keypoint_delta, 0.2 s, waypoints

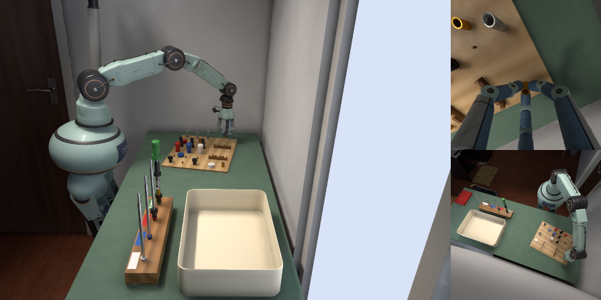R 27 714 1814, 0 100 0, 93 0 36, 10, tips 0 -14 146, 11 6 146, -11 6 147. Base. Camera 776, 1 41 91, 100 -3 0

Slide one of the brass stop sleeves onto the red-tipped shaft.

R497455487509500504490500497t500505498i493496497m507496496
